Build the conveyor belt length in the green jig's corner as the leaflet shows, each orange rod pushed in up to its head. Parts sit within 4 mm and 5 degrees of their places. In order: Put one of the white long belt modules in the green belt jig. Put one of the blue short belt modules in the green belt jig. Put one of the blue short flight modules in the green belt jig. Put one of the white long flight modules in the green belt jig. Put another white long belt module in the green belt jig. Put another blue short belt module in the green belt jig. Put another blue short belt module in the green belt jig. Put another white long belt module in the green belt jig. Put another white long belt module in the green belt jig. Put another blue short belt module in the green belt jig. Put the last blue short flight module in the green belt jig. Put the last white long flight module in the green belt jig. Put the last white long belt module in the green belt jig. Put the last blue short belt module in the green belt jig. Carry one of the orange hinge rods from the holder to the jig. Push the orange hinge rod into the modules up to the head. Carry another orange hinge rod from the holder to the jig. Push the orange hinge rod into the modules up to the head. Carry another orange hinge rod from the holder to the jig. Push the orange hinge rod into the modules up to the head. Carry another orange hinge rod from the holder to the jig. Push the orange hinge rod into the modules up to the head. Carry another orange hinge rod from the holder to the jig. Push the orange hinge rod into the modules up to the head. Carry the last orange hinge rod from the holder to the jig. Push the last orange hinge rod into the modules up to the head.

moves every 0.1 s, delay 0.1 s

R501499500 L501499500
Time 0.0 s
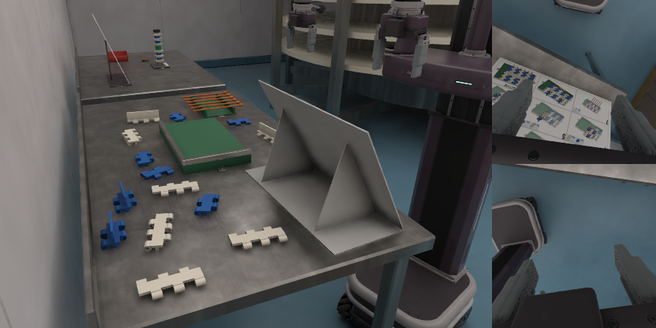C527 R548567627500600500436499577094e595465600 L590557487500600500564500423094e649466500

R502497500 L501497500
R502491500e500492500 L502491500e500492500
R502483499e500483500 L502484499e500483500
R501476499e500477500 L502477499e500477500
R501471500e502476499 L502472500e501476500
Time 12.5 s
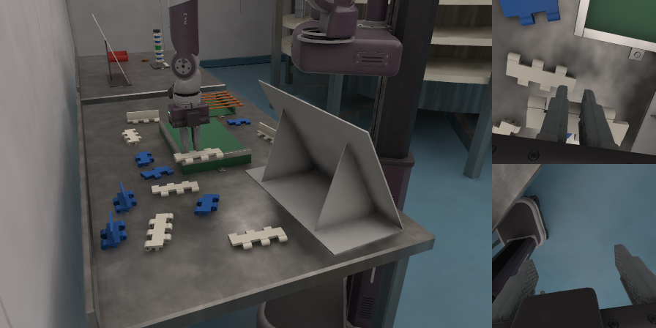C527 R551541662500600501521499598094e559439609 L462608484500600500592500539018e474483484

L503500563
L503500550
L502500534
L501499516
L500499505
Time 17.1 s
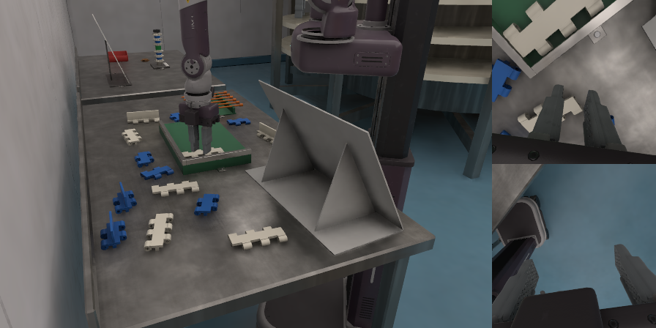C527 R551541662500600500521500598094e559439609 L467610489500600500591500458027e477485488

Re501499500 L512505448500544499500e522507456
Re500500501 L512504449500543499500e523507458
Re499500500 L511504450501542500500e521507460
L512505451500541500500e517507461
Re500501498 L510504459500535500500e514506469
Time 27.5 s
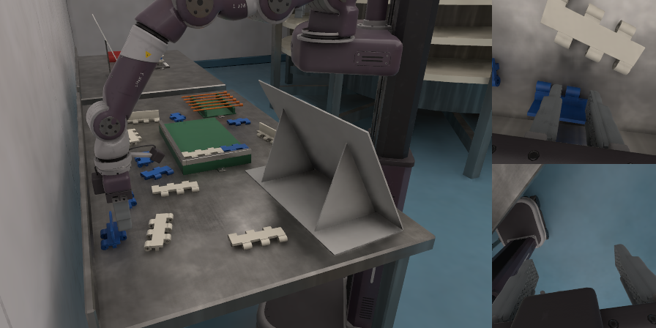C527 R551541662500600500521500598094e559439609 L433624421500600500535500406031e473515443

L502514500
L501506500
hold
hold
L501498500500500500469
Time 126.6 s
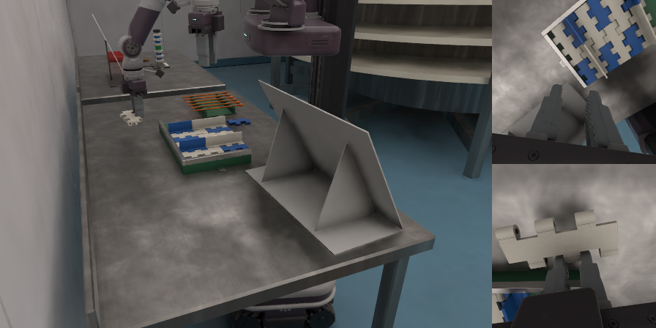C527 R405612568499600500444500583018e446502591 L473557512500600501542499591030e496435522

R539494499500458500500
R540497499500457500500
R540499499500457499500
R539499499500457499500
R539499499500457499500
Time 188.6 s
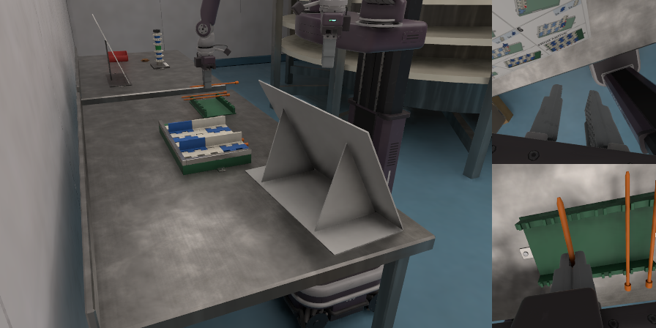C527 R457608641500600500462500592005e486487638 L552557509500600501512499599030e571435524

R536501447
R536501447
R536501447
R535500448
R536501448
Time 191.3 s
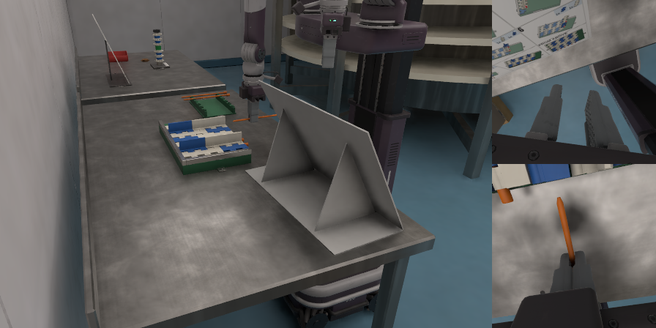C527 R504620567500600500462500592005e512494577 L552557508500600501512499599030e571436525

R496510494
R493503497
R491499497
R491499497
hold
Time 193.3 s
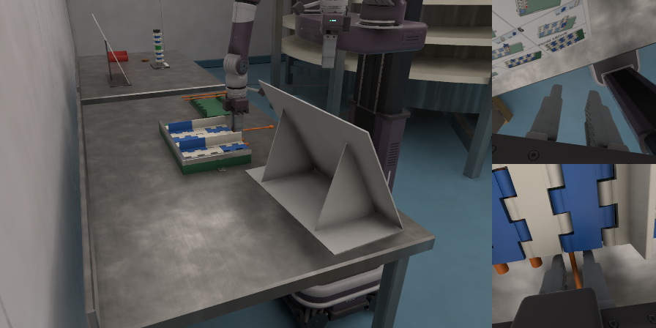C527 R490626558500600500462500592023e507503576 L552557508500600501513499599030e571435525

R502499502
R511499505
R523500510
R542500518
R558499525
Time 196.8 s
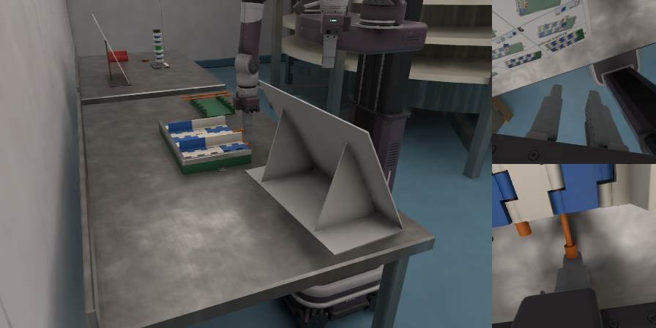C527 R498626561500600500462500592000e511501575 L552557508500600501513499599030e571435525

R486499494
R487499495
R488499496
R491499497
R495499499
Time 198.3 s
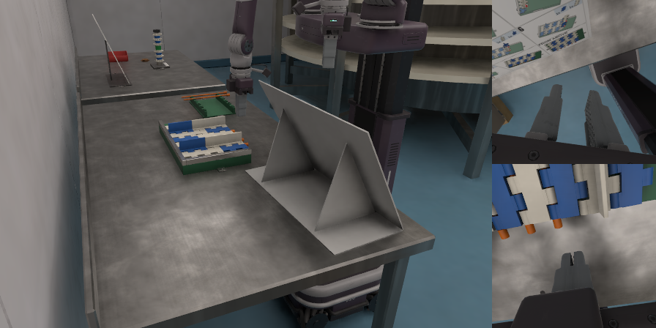C527 R492610566499600500461500592002e509488580 L553557508500600501513499599030e571435525

R472498558501500499507
R470502559
R470502559501500500503
R471502558
R471502558500500501503
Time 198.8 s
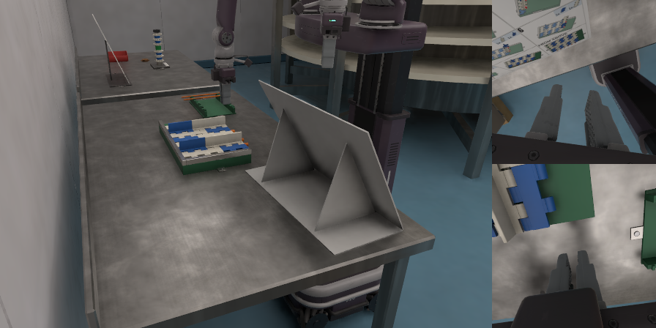C527 R477609595501600500461501592011e496485601 L552557508500600501513499599030e571436525

R470502559
R469502559501500501503
R470502558
R469502558501501500503
R469502558
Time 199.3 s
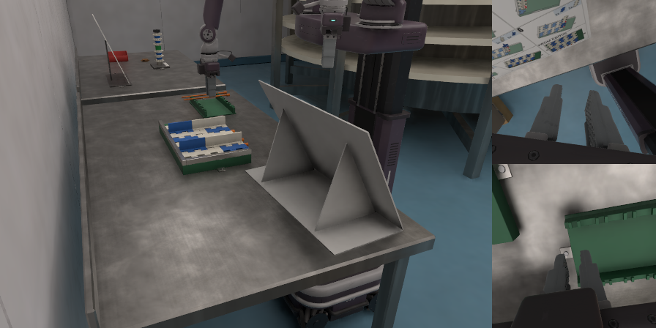C527 R461611624500600499461501592020e487488624 L552557508500600501512499599030e571435525

R470502559501500501503
R470502558
R472502554
R479501542
R486501529
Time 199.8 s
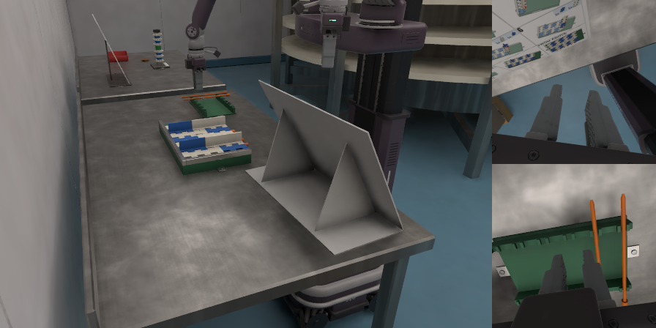C527 R446612651500600499461501592023e484496644 L552557508500600501512499599030e571435525

R493500515
R498499505
hold
hold
hold
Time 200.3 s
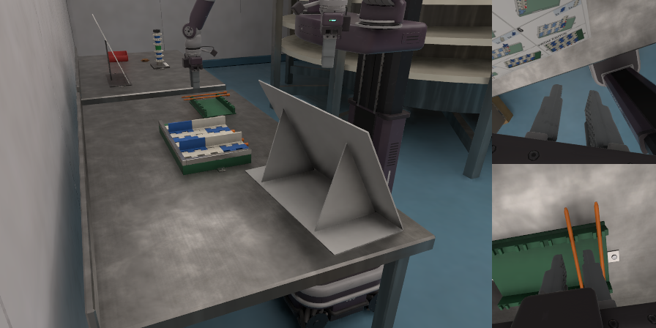C527 R442612659500600500462500592023e484500649 L552557508500600501512499599030e571435525

hold
R501499499
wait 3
R506507501
R510517503
R513525504
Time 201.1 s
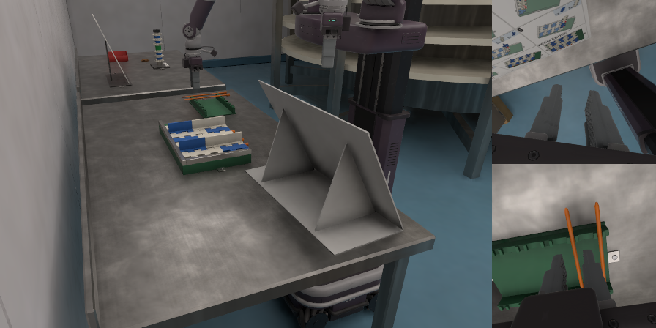C527 R443613658500600500462500592023e484500649 L552557508500600501512499599030e571435525

R512527504
R508525503500500500500
R504519501
R501509500
hold
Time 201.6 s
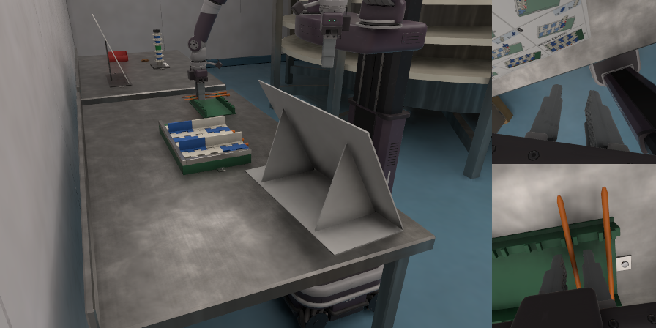C527 R447626660500600500462500592023e484510651 L552557509500600501512499599030e571435525

hold
R502499499500500500477
hold
R501499500
hold
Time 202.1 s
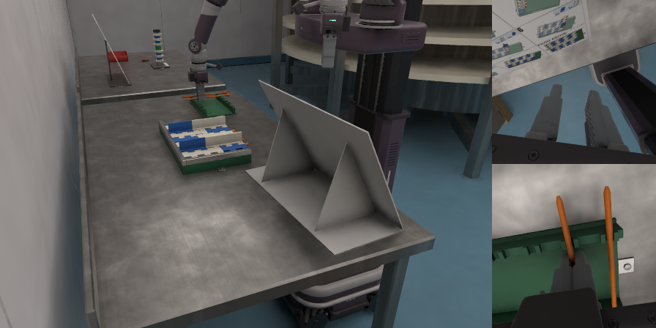C527 R447627660500600500462500592005e484511651 L552557508500600501512499599030e571435525

hold
hold
R501490500
R501481500
R501468499
R503461496
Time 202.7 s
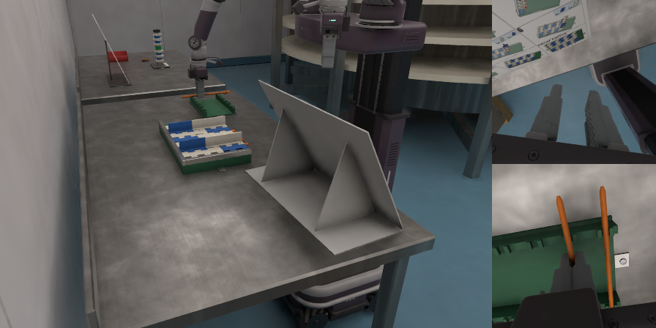C527 R447622660500600500462500592005e484508651 L552557508500600501512499599030e571435525

R510462485
R519469472
R528482458
R533493450
R536500447
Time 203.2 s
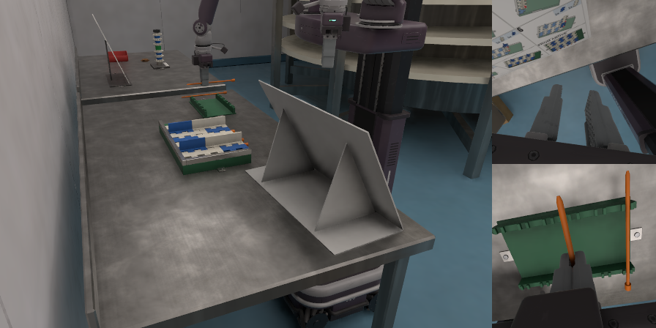C527 R453608650499600500462499592005e487489644 L552557509500600501512499599030e571436525

R535501447
R536501447
R536501447
R536501447
R535501447
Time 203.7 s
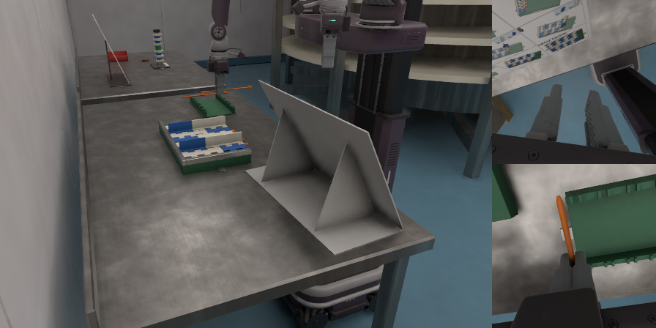C527 R471609623500600500462500592005e490484624 L552557508500600501512499599030e571436525

R535501447
R534500447500500500500e521500453
R533500448e529502456 Le499501500
R531500451e531502460
R525500462e524502469
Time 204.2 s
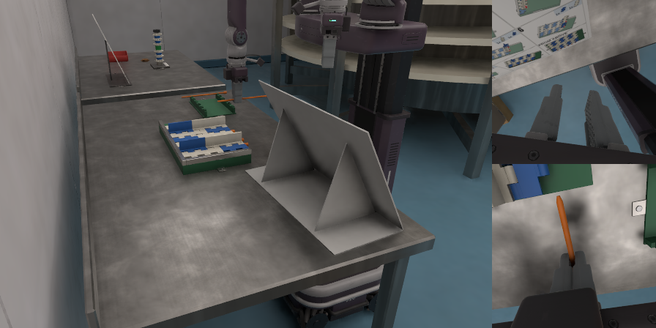C527 R489609595500600500462500592005e499483601 L552557508500600501512499599030e571436525

R517500475e515502480
R508500488e508501490
R503500496e503501496
Re500501499
hold
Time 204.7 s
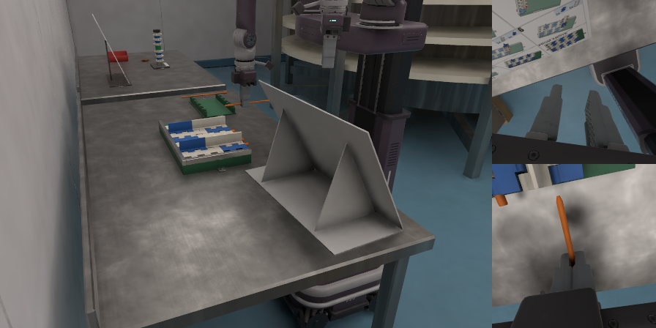C527 R496610583500600500462500592005e506484591 L552557508500600501513499599030e571436525

R502501500
R504508495
R507516488
R511526481e509527484 Le499500500
R513531478e513533483 Le498500500
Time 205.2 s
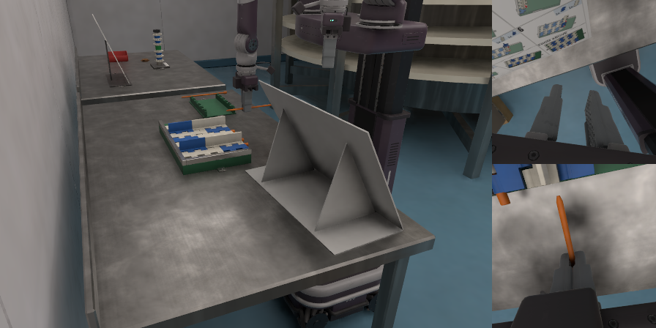C527 R498615580500600500462500592005e507487588 L552557508500600501512499599030e571436525

R508528482
R501520489
R495510494
R493503496
R492500497
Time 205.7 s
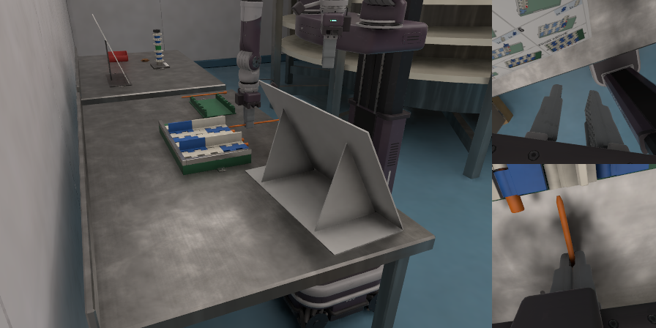C527 R499626572500600500462500592005e510500583 L552557508500600501513499599030e571435524

R492499497
R495499499
R498499500
hold
hold
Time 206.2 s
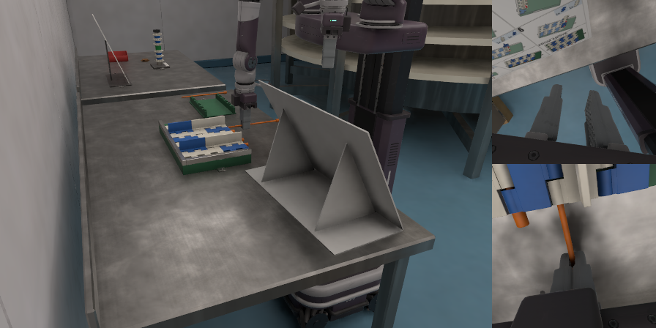C527 R496626571500600500462500592005e509501583 L552557508500600501512499599030e571435524

hold
hold
R501499502
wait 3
R495500499
R490500497
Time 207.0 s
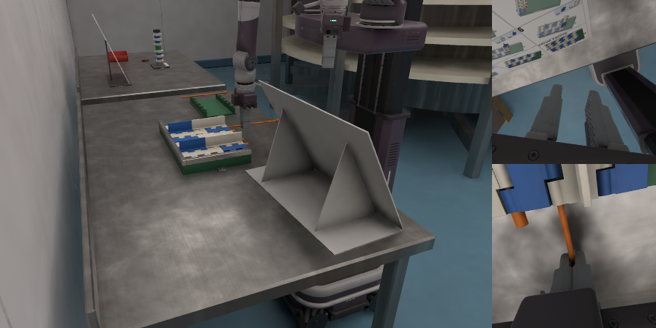C527 R496626571500600500462500592005e509501583 L552557508500600501512499599030e571435524

R487499496
R487498495
R488499495
R488499495
R487499495
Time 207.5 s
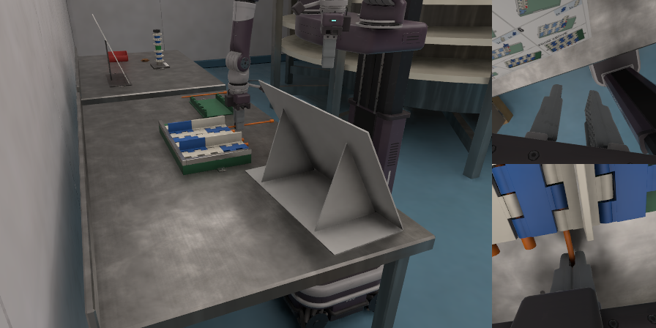C527 R491626569500600500462500592005e506502584 L552557508500600501513499599030e571435524

R489499496
R493499498
R498499500500500500518
hold
hold
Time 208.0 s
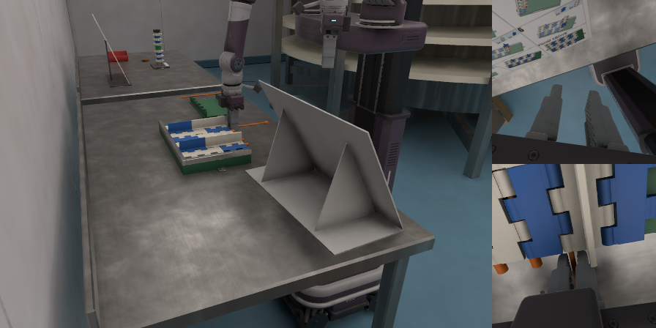C527 R486626567500600500462500592010e505503584 L552557508500600501513499599030e571435524

hold
R502499501
R511499505
R524499511
R543500519
R558500525
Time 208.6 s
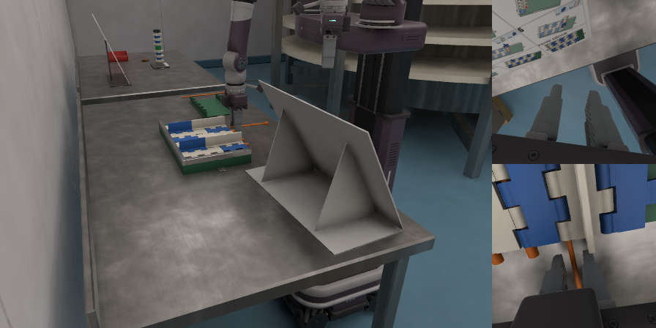C527 R490626569500600500462500592023e506502584 L552557508500600501512499599030e571435524

R566499528
R564499528e525497487 Le499500500
R550500523500500500500
R534500516500500500477
R517500508
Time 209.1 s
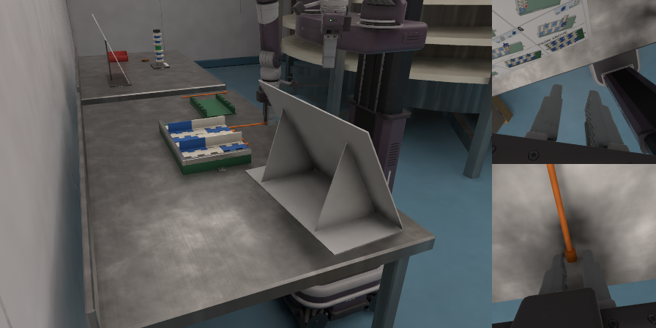C527 R518626581500600500462500592023e518499579 L553557508500600501512499599030e571435524

hold
hold
R499499501
R493500498
R487500495
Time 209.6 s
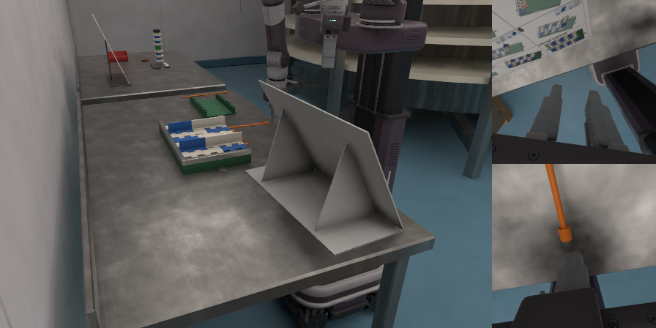C527 R524626583500600500462500592000e521499578 L552557508500600501513499599030e571435524

R484500494
R485499494
R486499494
R486499494
R486500495
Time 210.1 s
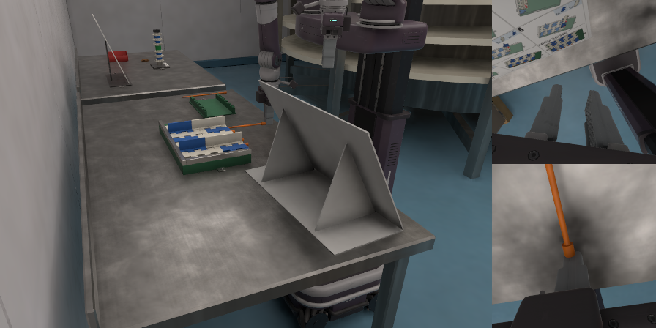C527 R517626580500600500462500592000e517499579 L552557508500600501513499599030e571435524

R487500495
R487499495
R487499495
R486499494e491500499
R487499495e489500498
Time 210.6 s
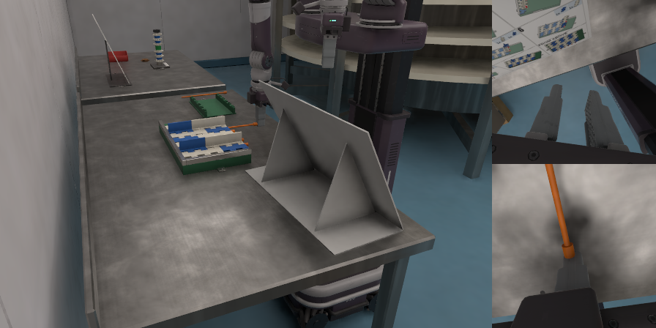C527 R509626577500600500462500592000e513499581 L552557508500600501512499599030e571435524

R487499495e489500498
R487500495 Le502501501
R487500495e495502504
R487499495e498502507 Le502501502
R487498495500500500500e497502505
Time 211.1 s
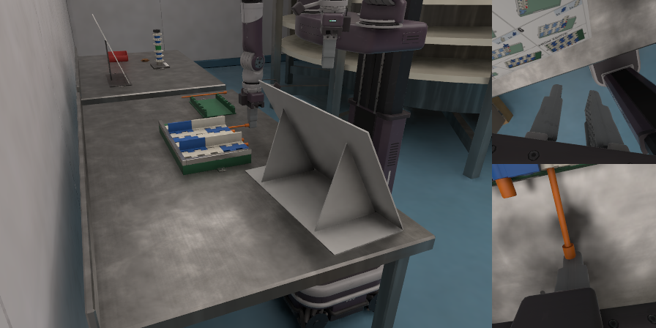C527 R503626574500600500462500592000e508500580 L552557508500600501513499599030e571436525

R486499495e495502502
R486500495e496503502 Le500501501
R486499495
R486499495
R487499495
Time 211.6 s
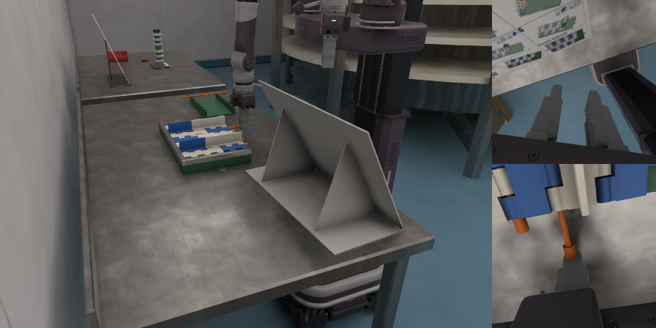C527 R494626571500600500462500592000e507501582 L552557508500600501513499599030e572436525

R487499495
R487499495
R488499495
R491499497
R494499498
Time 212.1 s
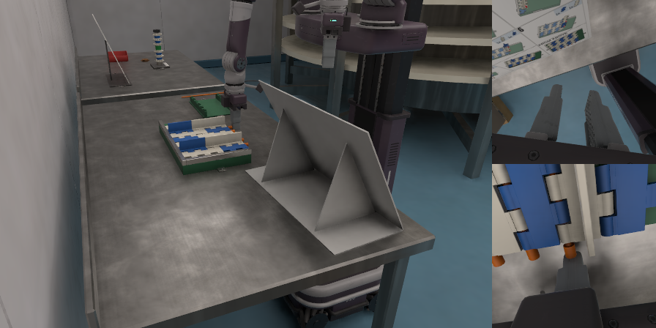C527 R487626568500600500462500592000e504502583 L552557508500600501512499599030e572436525

hold
R498499499
hold
R499498500
R504493502
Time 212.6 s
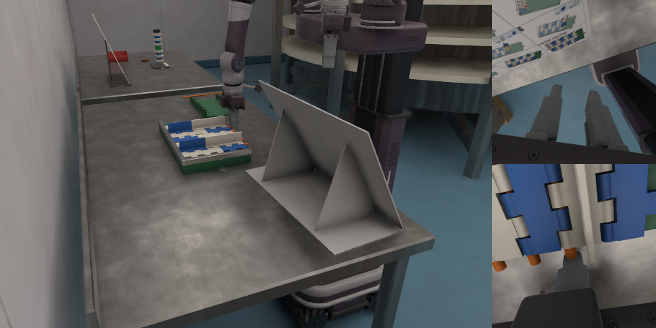C527 R487626568501600501462500592000e504503583 L552557508500600501512499599030e571436525

R509485504
R511470507
R508459512500500500510
R497463527500500500506
R486475542
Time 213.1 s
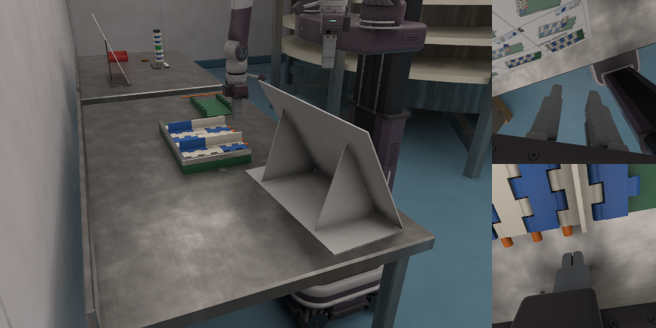C527 R489615570500600500462500592010e506491585 L552557508500600501513499599030e572436525

R476489553500500499506
R471498557500500499507
R470503559
R471503559501500500503
R471502558
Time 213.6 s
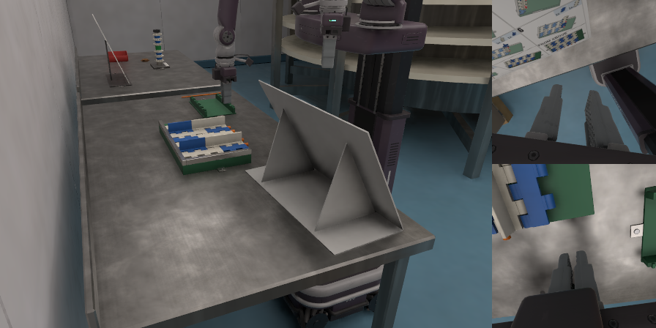C527 R479609592500600499461501592008e496485604 L552557508500600501513499599030e571436525

R471502558501500501503
R470502558
R470502559501500501503
R470502559
R470503558501500500503
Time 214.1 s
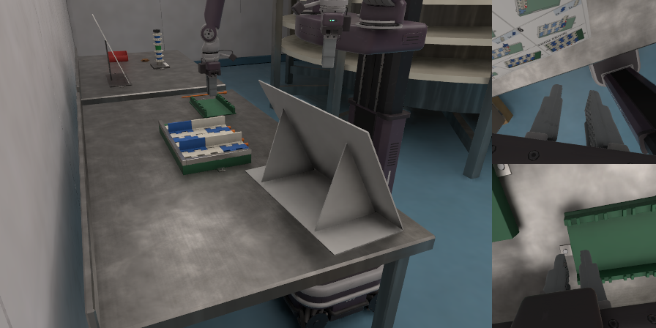C527 R462610625500600499461501592017e488489627 L552557508500600501512499599030e572436525

R469502558
R470502558501500501503
R470502558
R472502554
R478502543
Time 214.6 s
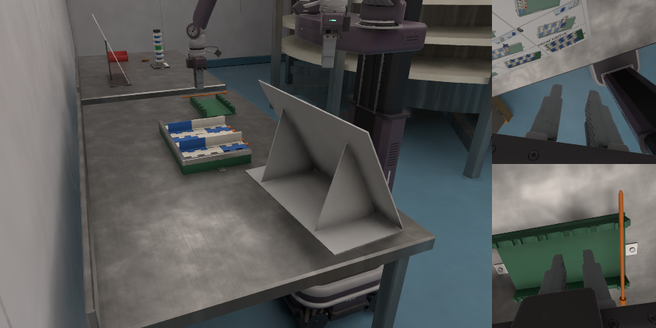C527 R446612655500600499461501592023e485498647 L552557508500600501512499599030e572436525

R486501529
R494500514
hold
hold
R501499500
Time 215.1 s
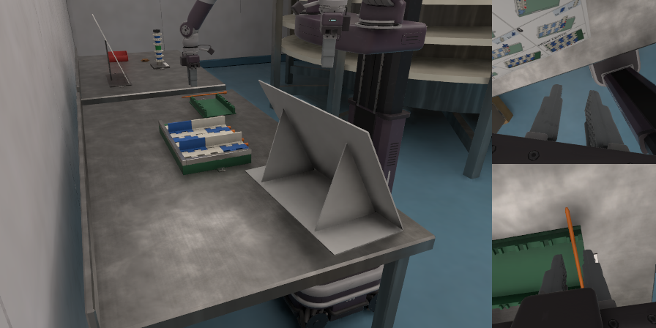C527 R439612668500600499461500592023e485504654 L552557509500600501512499599030e572436525

R502500501
R505507502
R509516503
R512525504
R512528504500501500500
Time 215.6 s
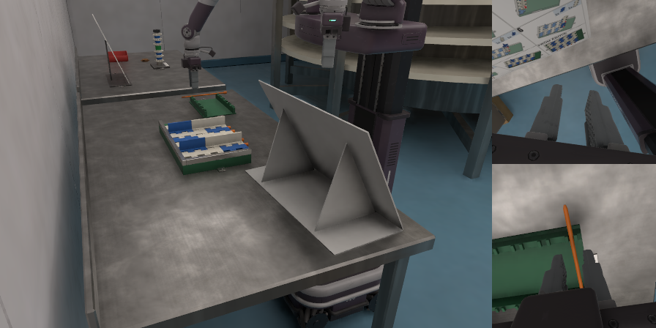C527 R440616669500600500461500592023e485507655 L552557508500600501513499599030e572436525

R508525502
R504518501
R502509500
hold
hold
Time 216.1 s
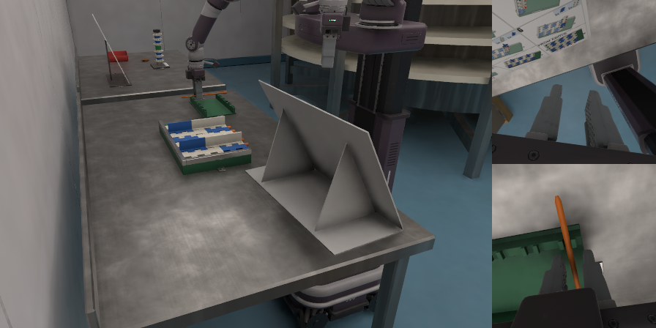C527 R443627670500600500462500593023e485516656 L552557509500600501512499599030e572436525

hold
hold
R501499500500500500477
hold
hold
hold
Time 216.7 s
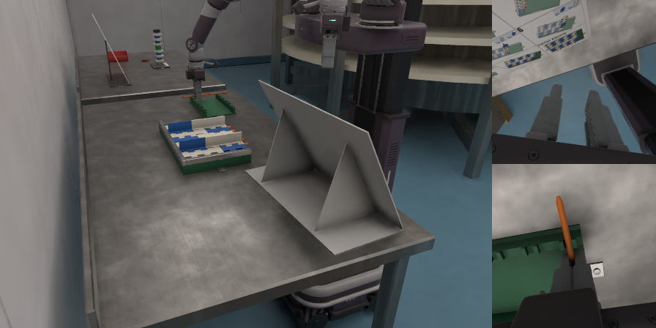C527 R443627670500600500462501593005e485516656 L552557508500600501512499599030e572436525

hold
hold
R500490500
R500480500
R501468499
R504462496
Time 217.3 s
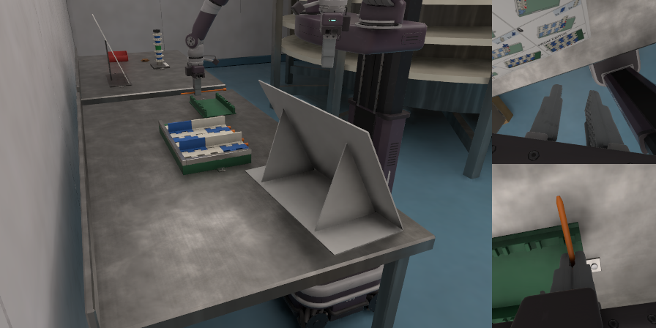C527 R443624670500600500462500593005e485512656 L552557509500600501512499599030e572436525

R511462485
R520469471
R528482458
R533493450
R536500446
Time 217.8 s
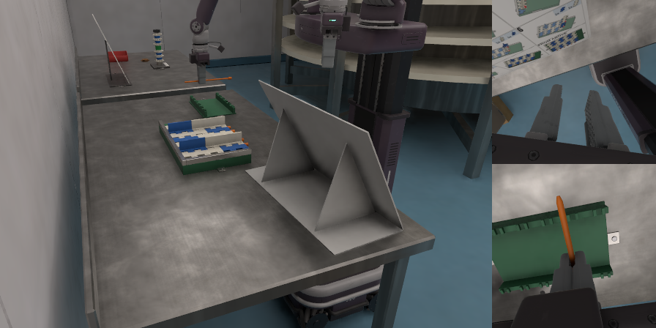C527 R450608660499600500462499593005e487493650 L552557509500600501512499599030e571436525

R536501446
R536501446
R536501447
R536501447500499499500
R535501447
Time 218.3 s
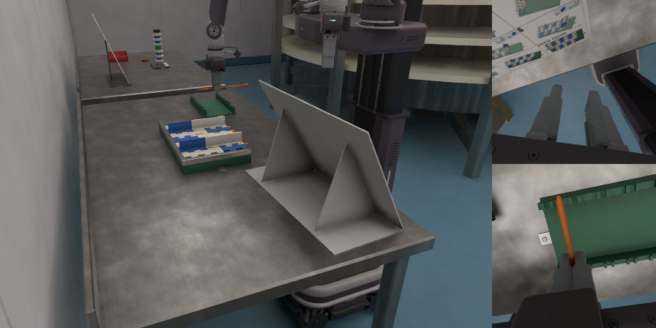C527 R469609630500600500462499593005e490486632 L552557508500600501512499599030e571436525

R535500447
R535501447499500500500
R535501448
R533501452e521501459 Le499500500
R525501463e519501468
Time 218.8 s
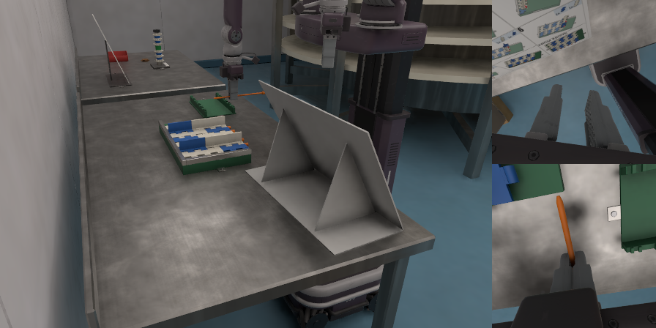C527 R486609602500600500462500592005e497484609 L552557508500600501512499599030e571436525

R517500475e514502479
R509500488e508501489
Re503501496
hold
hold
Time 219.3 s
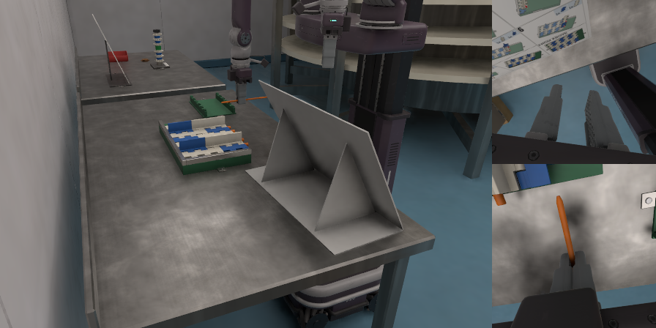C527 R492610593500600500462500592005e503484599 L552557508500600501513499599030e572436525

R504508494e504509495 Le499500500
R508517487e508519489 Le498500500
R512527480e509528482 Le498500499
R512531477e511533481 Le498500499
R507528481e509530486 Le499500499
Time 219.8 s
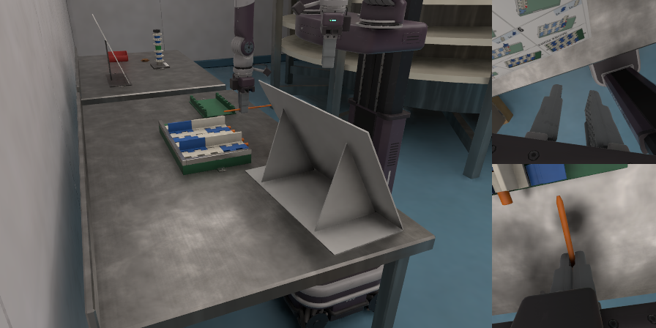C527 R495618587500600500462500592005e505491595 L552557508500600501512499599030e571435525

R501520488
R496511494
R493503496
R491499497
R492499497
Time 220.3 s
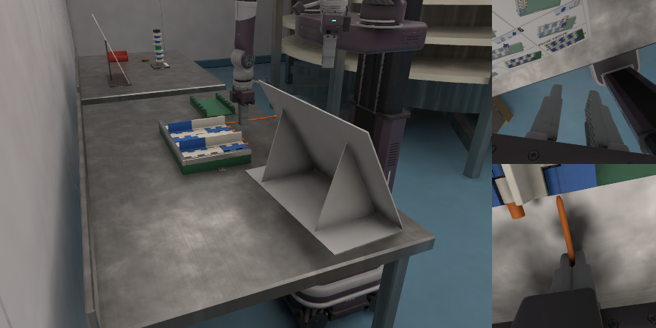C527 R494626581500600500462500592005e507501591 L552557508500600501513499599030e571435524

R495499498
hold
hold
hold
hold
